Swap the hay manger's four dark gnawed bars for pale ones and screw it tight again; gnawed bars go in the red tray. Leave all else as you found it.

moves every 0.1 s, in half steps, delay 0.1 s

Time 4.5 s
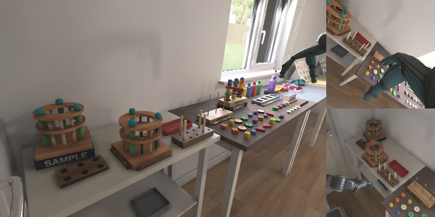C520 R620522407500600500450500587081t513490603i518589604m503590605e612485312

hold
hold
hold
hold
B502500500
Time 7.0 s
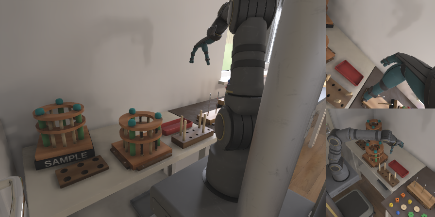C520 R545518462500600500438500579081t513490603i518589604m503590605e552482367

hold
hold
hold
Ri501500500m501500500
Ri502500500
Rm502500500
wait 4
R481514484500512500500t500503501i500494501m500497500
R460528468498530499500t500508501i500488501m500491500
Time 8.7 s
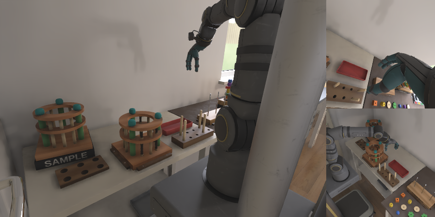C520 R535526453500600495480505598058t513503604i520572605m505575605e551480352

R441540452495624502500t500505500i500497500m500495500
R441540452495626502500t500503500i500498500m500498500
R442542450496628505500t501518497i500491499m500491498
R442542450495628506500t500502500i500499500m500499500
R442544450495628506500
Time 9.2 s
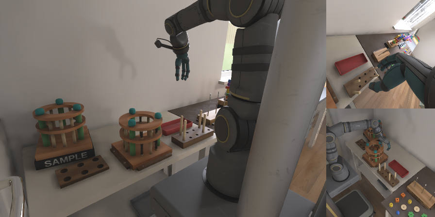C520 R522534442493599492563510577040t513513604i520566605m505566605e547480354

R441544447497626507500
R441544447498626508500
R440544445500626509500
R442544446500626509500
R446546450500614509500
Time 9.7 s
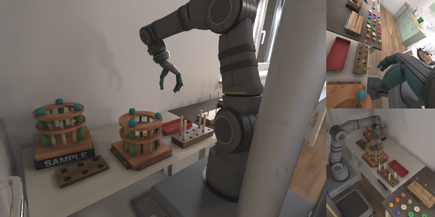C520 R509544431483599502599517496041t513513605i520566606m505567605e540483369

R454544458501596507500
R471534473500564504500
R485518486501534503500
hold
hold
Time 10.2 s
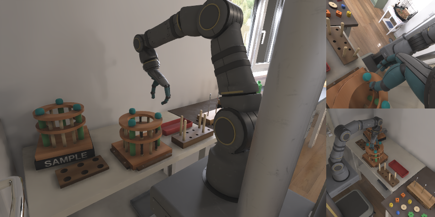C520 R500552423484598513576521438041t513513605i520566606m505567605e536486373

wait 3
R501500503
hold
hold
R504528502t500504500i500495500m500495500
R506558501498500499500
R506576501t500504500i500495500m500495500
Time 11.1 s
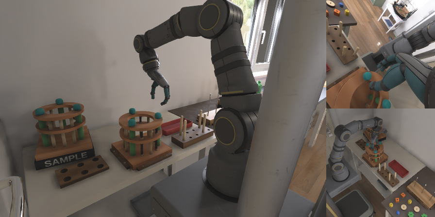C520 R500554423484598513576521438038t513514605i520564606m505565605e536486374

R504574500t500504500i500494500m500495500
R502556501t500504500i500494500m500495500
R500536500t500504500i500494500m500495500
R500520500t500504500i500494500m500495500
Rt500505500i500494500m500495500
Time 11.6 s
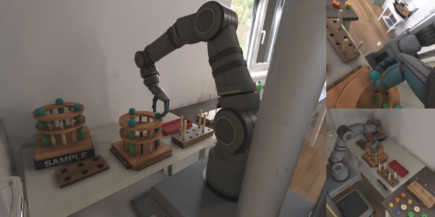C520 R501567423484598513576520438025t513519605i520556606m505557605e535488377

Rt500505500i500499500m500499500
Rt500506499i500496499m500498499
Rt501513496i499493497m500495497
Rt501518494i499490496m500492496
hold
Rt502518495i498490497m499491497
R501500503500490500500
R501500503500470500500t501512497i499493498m500493498
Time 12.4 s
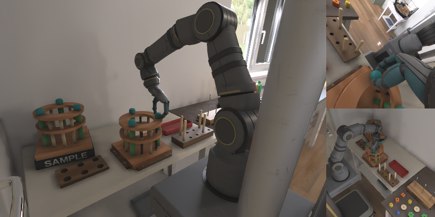C520 R501568423484598513576520438020t513522604i520554605m505555605e535488377

R498500504502438501500
R500500504502402501500i499492498
R499500506500376500500t500513497
R498500508500360500500t500515496i498491497m500492497
R497500507500356500500t500514497i499492498m499493498
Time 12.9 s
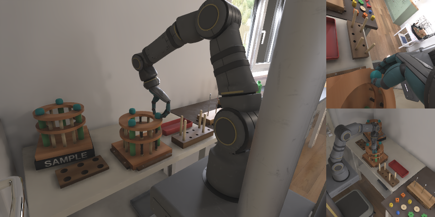C520 R501567423479598504596521481020t514522604i520554605m506555605e536486373

R497500505500354500500t501515496i499491497m499492497
R496500505500354500500t501517495i498490497m499491497
R496500503501354498500t501518495i498489497
R495500502501354498500i498490497
R496500500500354500500t500517495
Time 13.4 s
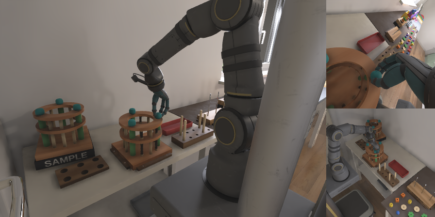C520 R500567424486598484563521575020t514522604i520554605m504555605e542481361

R496500500500360500500
R498502499500368500500
R498502499500374500500
R498502499500378500500
R499502497499378502500
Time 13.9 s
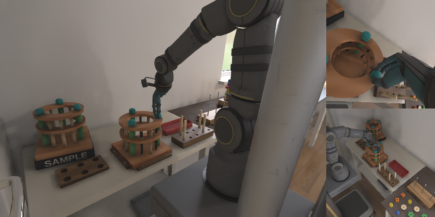C520 R500567423509598480462522590019t514523604i521554606m504555606e547480353

R501502498499374502500
R501502498499366502500
R502502496499358502500
R502502496499356502500
R504502497497354501500t499516495i498489497m501490496
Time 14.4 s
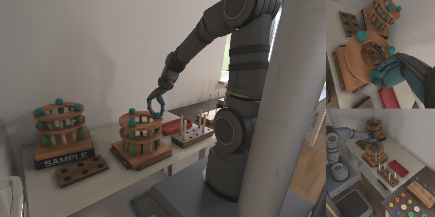C520 R499567423521598494407522530019t514523604i521554606m504555606e546480358

R504500497497354501500
R505502498497354501500
R505502498498354499500
R506502501498356499500
R506502501498356499500
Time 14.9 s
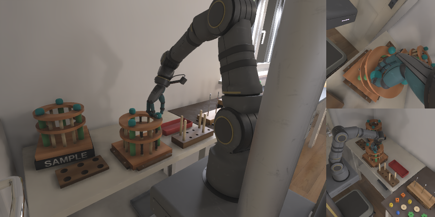C520 R500567422513598517437521426019t514522604i521553606m505555606e540485374

R505500503498356499500
R505500503498356499500
R505500504499388497500
R503502504498434499500
hold
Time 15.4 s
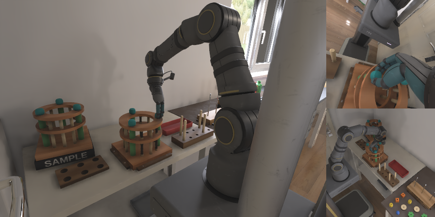C520 R500567423494598520526521406019t514522604i521553606m505555605e536488378

hold
hold
Rt499515496i498491497m500492497
Rt500507499i499496499m500496499
Rt500499500i500501500m500501500
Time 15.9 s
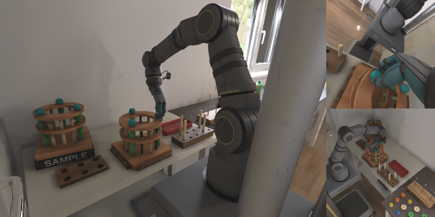C520 R501567423493598519532521407019t513522604i521553606m505555605e536488379

R499500502500504500500
R498500504500508500500t500499500i500502500m500502500
R497500501500540500500t500498500i500502500m500502500
R497502501500586500500t500496500i500504500m500504500
R496500500500624500500i499506499m500504499
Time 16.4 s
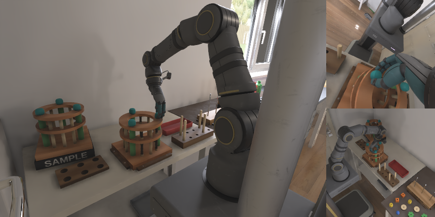C520 R500567423495598520520521404025t513520605i521557606m505558606e537488378

R496500503500644500500t499499500m500503500
R495498502500648500500i499502500m500501500
R496498505500648500500
R496498505499648502500
R497500505499650502500i500499500
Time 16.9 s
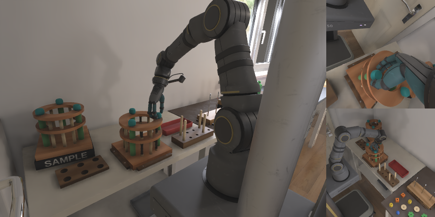C520 R500567423516598515428522434031t513518605i520561606m505561605e542484371

R499500506499650502500
R499500506500648500500
R501498507500646500500
R502498505502640501500
R502498505501634503500
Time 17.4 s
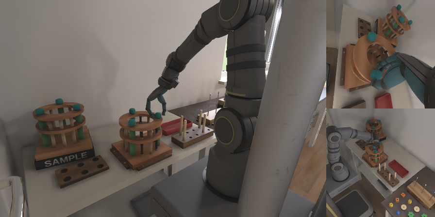C520 R500567423521598492408522534030t513518605i520561606m505561605e547480357

R500498504501628503500
R500498504501624503500
R500500504502624501500
R503498504502624501500
R505500504502630501500
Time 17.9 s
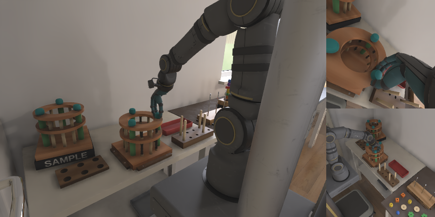C520 R500567423508598480463522591030t513518605i520561606m505561605e547480353

R505498504502638501500
R505500503502646501500
R505498503503650499500
R506500501503650499500
R504500497501650498500
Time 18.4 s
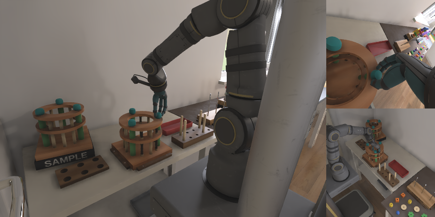C520 R500567423486598484565521573030t513518605i520561606m505561605e541481362

R504500495500650500500
R503500495500650500500
R500500496500650500500
R500500496500648500500e483524550
R499500497498618499500
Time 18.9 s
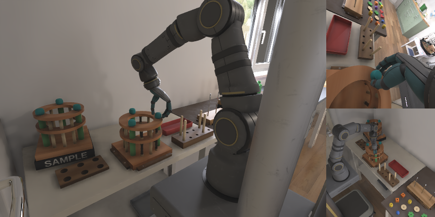C520 R500567423479598503597521485030t513518605i520561606m505561605e535485372

R501500498498572499500
hold
hold
hold
Rt500501500i500498500m500499500
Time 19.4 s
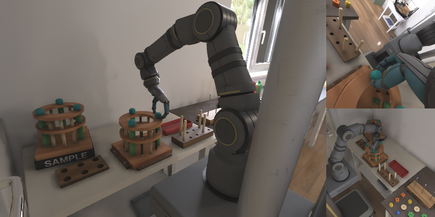C520 R501567423484598513575521438030t513518605i520561606m505561605e534488376

Rt500506500i500494500m500495500
R501500503500498500500i500494500
R501500503500496500500i500493500m500494500
R502500501500492500500t500500499i500493500m500494500
R501500503500464500500t500503499i499497499m500499499
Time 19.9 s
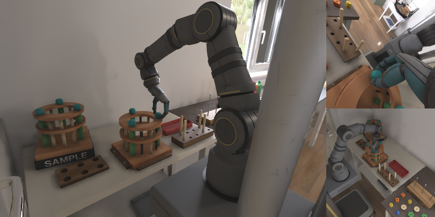C520 R501567423484598513577521439022t512520605i521555606m505556606e534488376

R500500504502418501500t501509498i499496498m500498498
R501500507502378501500t501515497i499495498m500496498
R501498507500358500500t501516496i499492498m500494498
R499500506501352498500i499492498
R499500506501352498500
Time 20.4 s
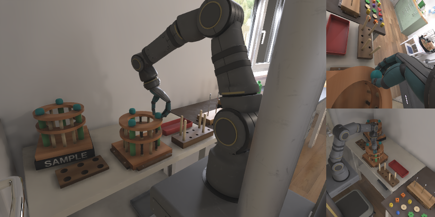C520 R500567423479598497597521513020t512522604i520555606m506556605e537484369

R497500505501352498500t502514496
R497500505498352499500
R496500505498352499500
R496500503500350500500
R495500502500356500500
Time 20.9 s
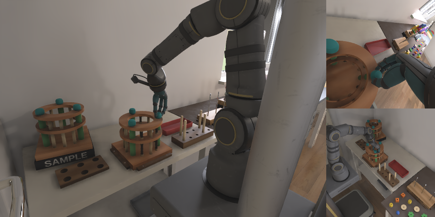C520 R500567423490598480543522587020t513522604i521555606m506556605e543481359

R496500500503364499500
R496500500503372499500
R496500498502376501500
R498500499500378500500
R498500499500374500500
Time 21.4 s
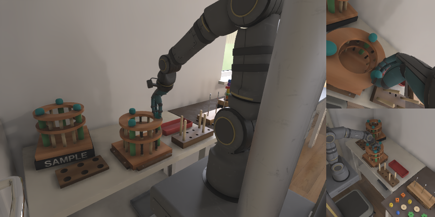C520 R500567423510598482452521585020t513523604i521555606m506556605e548480352

R499500497500366500500
R497500496500358500500i498491497m499493497
R500500496499354502500
R500500496497350501500
R502500496497350501500
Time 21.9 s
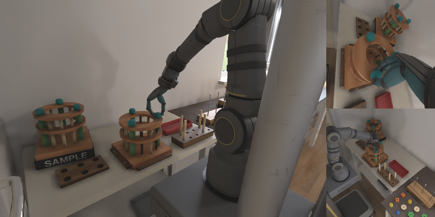C520 R500567423521598501402521496020t513523604i520555606m505556605e545481363

R502500496498350499500
R504500497500350500500
R505500498500350500500t500513497
R505500498500350500500
R506500501498352499500
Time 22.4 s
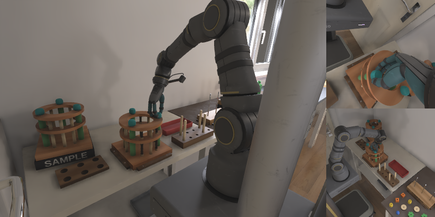C520 R500567423511598518450521416020t513523604i520555606m505556605e540485373

R506500501498352499500
R505500503498382499500
R504500502500428500500
hold
hold
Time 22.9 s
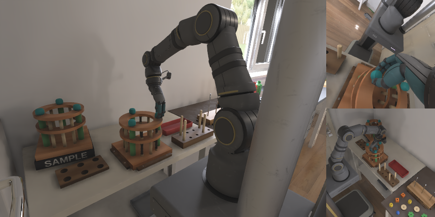C520 R500567423493598520531521407020t512522605i520555605m505556605e536488378

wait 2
Rt500506499i500496499m500497499
R500500500500502500500t500499500i500501500m500501500
R500500500500504500500
R499500502500506500500t500498500i500502500m500502500
R499500502500534500500t500498500i500502500m500503500
